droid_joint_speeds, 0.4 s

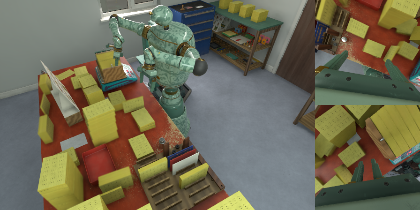R joints 124 58 -117 135 116 -100 141, 376 -263 329, 20 -14 -97, -58 -81 0, 23. L joints 122 60 -100 126 130 -106 100, 407 245 413, 24 0 -97, 1 -100 0, 110. Torso joints 387. Base. Camera 911 1103 1156, -41 -61 -68, -81 59 -4

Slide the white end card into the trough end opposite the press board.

[0.00, -0.02, 0.00, 0.00, 0.01, 0.00, 0.01, 0.79, -0.01, 0.02, 0.00, 0.00, 0.00, 0.00, -0.02, 0.00, 0.000, 0.009, 0.026, 0.069]
